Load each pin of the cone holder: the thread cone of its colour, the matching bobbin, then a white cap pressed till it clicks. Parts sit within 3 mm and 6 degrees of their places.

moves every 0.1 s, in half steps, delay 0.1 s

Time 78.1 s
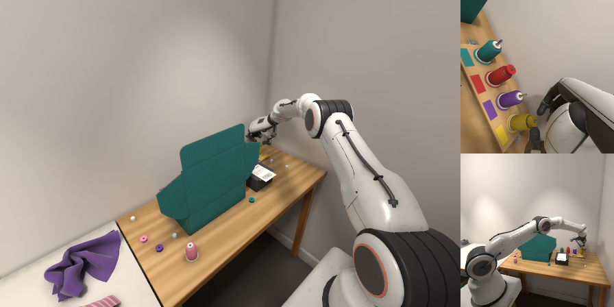C532 R543647516518592535411500546018t525539655i524593657m509562598r486558586l469557578e568557384

R492418467498498499500m499500504r500500503l501500502
R483412447497496498500r500500503l501500502
R471416433496492500500l500500502
R459426425497490501500m500500501r500501502l500500502
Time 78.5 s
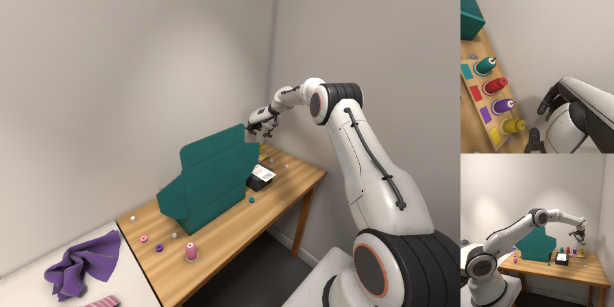C532 R541631510518592534410501544019t525538655i524595657m509561604r486556591l469557580e567543378

R448436421499490502500r500501502l500500502
R439442420501490503500l501500502
R434450421502488504500
R430454423505488503500l501499501
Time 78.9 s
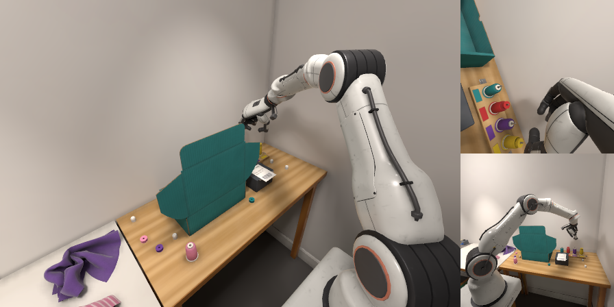C532 R531617494514592536407500538019t525538655i524595657m509561605r486557593l469557583e564524365

R427456424507488504500l500499501
R424458425507486504500l500499501
R422460428508486505500
R421462430510488506500
